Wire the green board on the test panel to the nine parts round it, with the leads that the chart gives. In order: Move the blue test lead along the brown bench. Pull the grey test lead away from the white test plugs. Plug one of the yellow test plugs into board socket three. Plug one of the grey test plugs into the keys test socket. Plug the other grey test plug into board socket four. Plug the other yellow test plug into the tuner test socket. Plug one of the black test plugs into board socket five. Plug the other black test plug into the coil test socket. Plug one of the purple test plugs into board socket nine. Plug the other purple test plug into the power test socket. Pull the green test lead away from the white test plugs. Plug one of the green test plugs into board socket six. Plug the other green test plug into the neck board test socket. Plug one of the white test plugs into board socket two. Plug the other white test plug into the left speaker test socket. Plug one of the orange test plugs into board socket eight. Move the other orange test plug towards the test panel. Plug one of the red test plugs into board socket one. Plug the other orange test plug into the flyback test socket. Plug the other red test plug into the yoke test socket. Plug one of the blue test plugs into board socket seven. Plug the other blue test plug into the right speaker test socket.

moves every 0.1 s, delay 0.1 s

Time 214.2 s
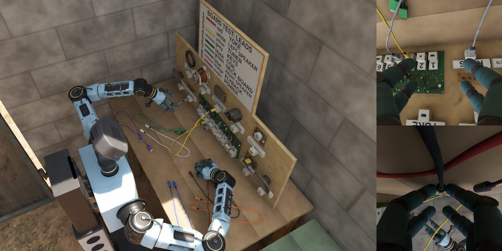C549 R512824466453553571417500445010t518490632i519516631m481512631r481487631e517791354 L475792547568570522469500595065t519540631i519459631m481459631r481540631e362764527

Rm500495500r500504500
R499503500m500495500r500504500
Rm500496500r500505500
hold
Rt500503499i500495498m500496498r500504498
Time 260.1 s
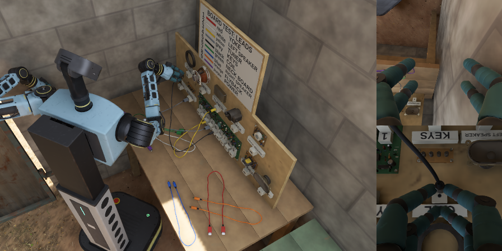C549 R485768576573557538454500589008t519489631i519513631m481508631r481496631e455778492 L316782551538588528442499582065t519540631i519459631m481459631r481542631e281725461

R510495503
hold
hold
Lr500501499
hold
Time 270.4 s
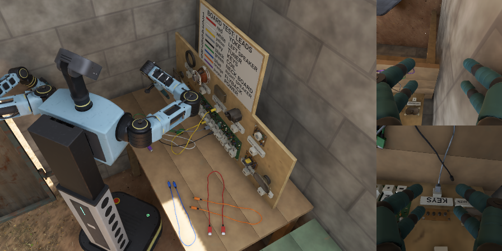C549 R466787560534591524442500581044t519470631i519530631m481530631r481470631e498739489 L316782551538588528442499581065t519540631i519459631m481459631r481541631e281725461

R484514486492497511500 L500499499
R490508491 Lr500501500
hold
hold
hold
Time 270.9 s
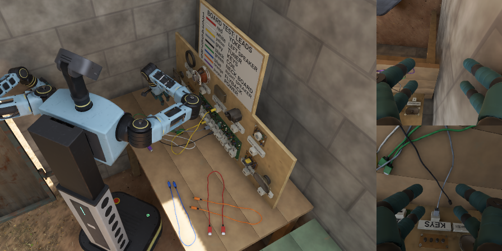C549 R460792555520597515439500579044t519470631i519530631m481530631r481470631e498742488 L316782551538588528442499581065t519540631i519459631m481459631r481540631e281725461

Lr500502500
hold
R501500499t500505500i500495500m500495500r500505500
R502502499501498499500
R503504500502496498500i500495500m500495500r500505500
R505508500504493495500t500505500i500495500m500494500r500505500
R508513501507490493500t500505500i500495500r500504500
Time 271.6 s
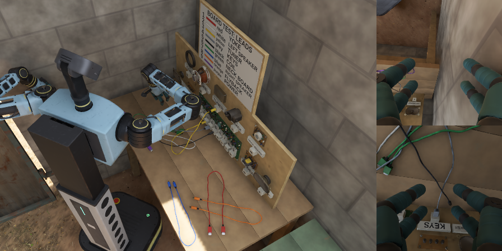C549 R460793555520597516437500578036t519474631i519526631m481525631r481474631e499742488 L316782551538588528442499581065t519540631i519459631m481459631r481541631e281725461

R511518501509486491500t500503500i500495499m500494499r500506499
R513521502511483489500t500502500i500498500m500499500r500502500
R514523502513481489500i500499500
R514524501514481489500
R514525500515481490500
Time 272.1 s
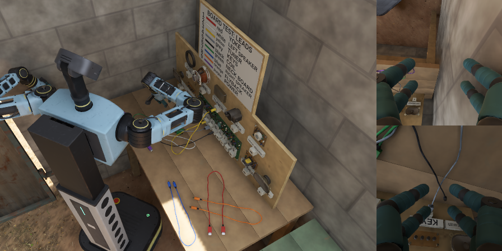C549 R463799556526592529426500567027t519479631i519521631m481520631r481480631e502744484 L316782551538588528442499581065t519540631i519459631m481459631r481541631e281725461

R514524500515481490500
R514523500515482492500
R512520500513484493500
R510516499511487495500
R506511498508491497500
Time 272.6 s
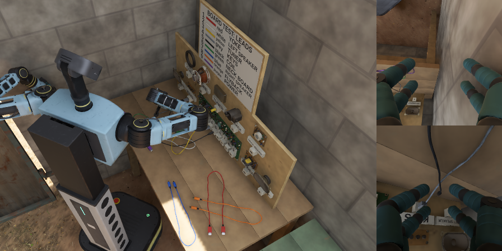C549 R469808558528581552412500547026t519479631i519521631m481521631r481479631e507748475 L316782551538588528442499581065t519540631i519459631m481459631r481541631e281725461

R504506498
hold
R501501499
hold
hold
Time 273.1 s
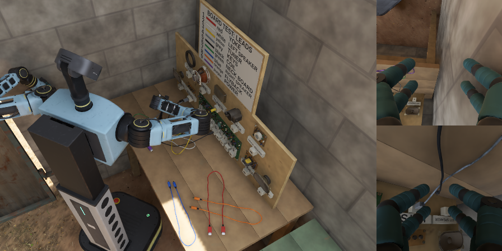C549 R471812558525575562407499538026t519479631i519521631m481521631r481479631e509749471 L316782551538588528442499581065t519540631i519459631m481459631r481541631e281725461

hold
R500502500500499499500i500499500m500499500r500501500
R500505501501499499500t500503499i500494498m500493498r500506498
R500511502502499499500t500503500i500497500m500497500r500503500
R500515504503498499500t500504499i500494498m500493498r500507498
R500519505503498499500t500501501i500500501m500501501r500500501
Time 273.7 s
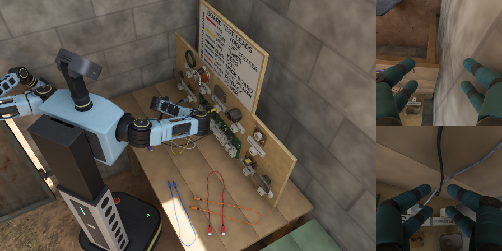C549 R471814558525574563407500537020t519482630i519518630m481517631r481483630e508750472 L316782551538588528442499581065t519540631i519459631m481459631r481541631e281725461

R499520505503498499500t500503499i500495499m500494498r500506498e496508503
R499517503503498499500t500499501i500502501m500502501r500498501e496506504
R499512502
Rr500496501
R500503500
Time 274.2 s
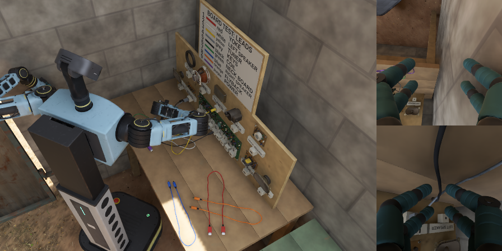C549 R471820560524571566406500535019t519482631i519517630m481516631r481484631e507753473 L316782551538588528442499581065t519540631i519459631m481459631r481541631e281725461

hold
Rm500501500
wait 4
R499500499
hold
hold
R500499500
hold
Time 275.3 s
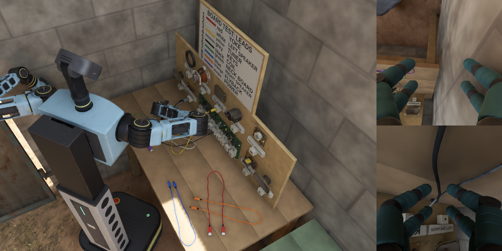C549 R471821561524571566406500534020t519482631i519518631m481518631r481482631e507754473 L316782551538588528442499581065t519540631i519459631m481459631r481541631e281725461

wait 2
Rt500505500i500496500m500495500r500504500
hold
Rt500506500m500495500r500504500
Rt500506500i500496500m500495500r500504500
Rt500505500i500496500m500495500r500504500
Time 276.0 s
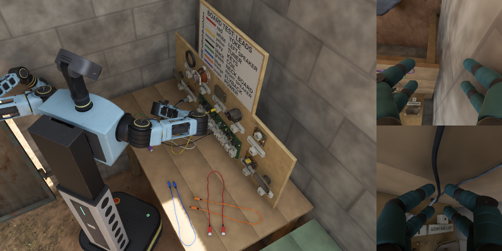C549 R471821561524571566406500534012t519487631i519515631m481514631r481485631e507754473 L316782551538588528442499581065t519540631i519459631m481459631r481541631e281725461

Rt500506500i500496500m500495500r500504500 Lr500501500
Rt500506500i500496500m500495500r500504500
Rt500506500i500496500m500495500r500504500
Rt500506499i500495500m500495500r500504500 Lr500500499
Rt500506499m500495500r500505500
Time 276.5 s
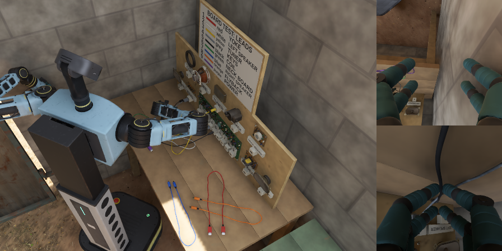C549 R471821561524571566406500534001t519494632i519511632m481506631r481491631e507754473 L316782551538588528442499581065t519540631i519459631m481459631r481541631e281725461

Rt500503499i500498499m500495500r500505500
Rm500495500r500506500 Lr500501500
Rm500495499r500507499
Rt500504498i500496499r500504498
Rt500508496i500490496m500489494r500510495 Lr500502500
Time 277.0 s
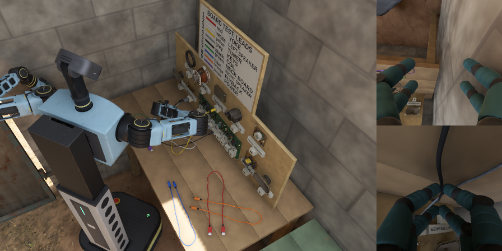C549 R471821561524571566406500534001t519495632i519512632m481505633r481493633e507754473 L316782551538588528442499581065t519540631i519459631m481459631r481540631e281725461

Rt500512494i500484493m500483491r500516492
Rt500514493i500481491m500480489r500519490
hold
hold
hold
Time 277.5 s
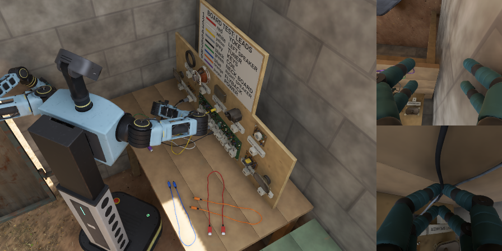C549 R471821561524571566406500534000t519497632i519510631m481504632r481493632e507754473 L316782551538588528442499581065t519540631i519459631m481459631r481541631e281725461

Lr500502500
hold
hold
hold
Lr500501500
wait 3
R499497497
R498493495500501500500
R496486492500503500500
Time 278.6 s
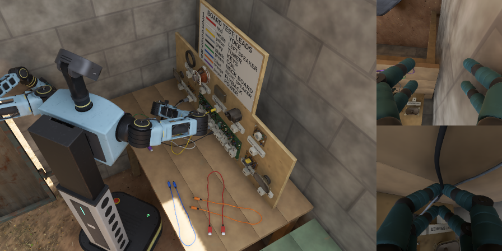C549 R470821561524571566406500534000t519497632i519510631m481504632r481493632e507754473 L316782551538588528442499581065t519540631i519459631m481459631r481542631e281725461

R494479490500505500500
R492473487500507500500 Lr500500501
R490469484500508500500 Lr500500501
R488470480500511500500 Lr500499500
R486475477500514500500
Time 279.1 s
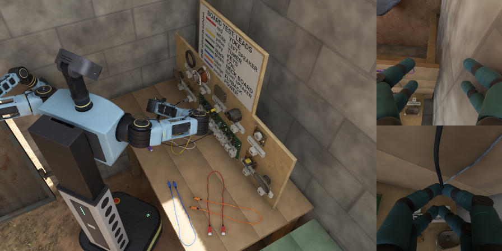C549 R468812556529571564409500541000t519497632i519510631m481504632r481493632e507752473 L316782551538588528442499581065t519540631i519459631m481459631r481542632e281725461

R483482474500518500500
R481489472500521500500
R480496471500523500500
R480502471500523499500
R483509474500521499500e477518519
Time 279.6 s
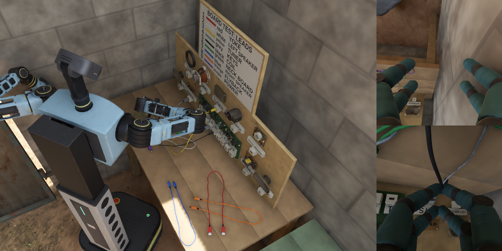C549 R461806546543571555422499562000t519497632i519510631m481504632r481493632e504754477 L316782551538588528442499581065t519540631i519459631m481459631r481540631e281725461

R485516478500517499500
R488523483500512500500 Lr500501499
R490527488500509500500
R492529491500506500500
R494527493500504500500 Lr500502500
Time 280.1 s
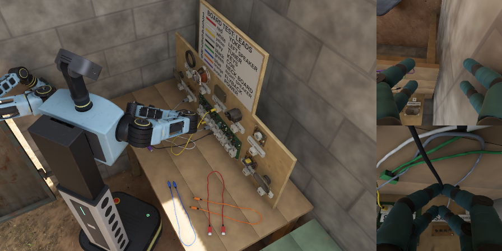C549 R456813539554571545436500576000t519497632i519510631m481504632r481493632e496761483 L316782551538588528442499582065t519540631i519459631m481459631r481540631e281725461

R496521494500503500500
R497515495
Lr500502500
R499504498
hold
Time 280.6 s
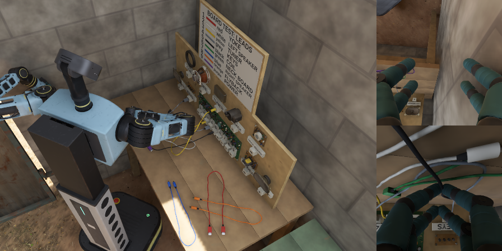C549 R455821538556571543438500579000t519497632i519510631m481504632r481493632e492766483 L316782551538588528442499582065t519540631i519459631m481459631r481541631e281725461

hold
hold
R501496500
R502490500
R504480502
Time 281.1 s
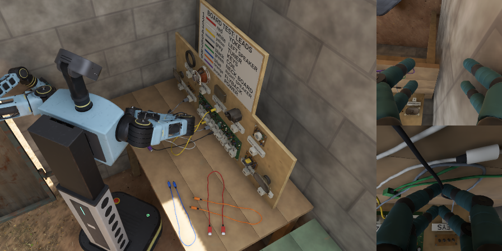C549 R455820538555571543438500579000t519497632i519510631m481504632r481493632e492766483 L316782551538588528442499582065t519540631i519459631m481459631r481541631e281725461

R506471503
R509461505e510481503
R510454506
R511451506
R513454505500501500500
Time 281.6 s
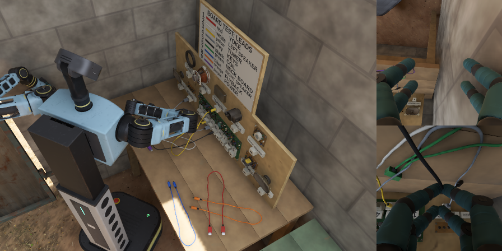C549 R457809539555571544438500579000t519497632i519510631m481504632r481493632e495761483 L316782551538588528442499582065t519540631i519459631m481459631r481541631e281725461

R515462501500503500500 Lr500501500
R518473496500505500500
R517490491500506499500
R514504489500507499500
R507518488
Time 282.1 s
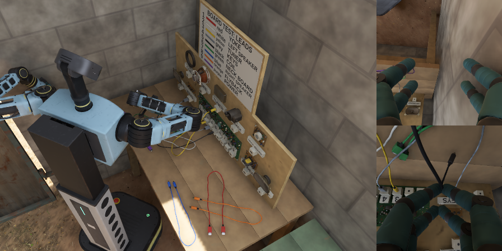C549 R463796539557571541442500581000t519497632i519510631m481504632r481493632e500755482 L316782551538588528442499581065t519540631i519459631m481459631r481541631e281725461

R500526488500504500500
R493532489
R489535490e490515502
R486537490
R485537491
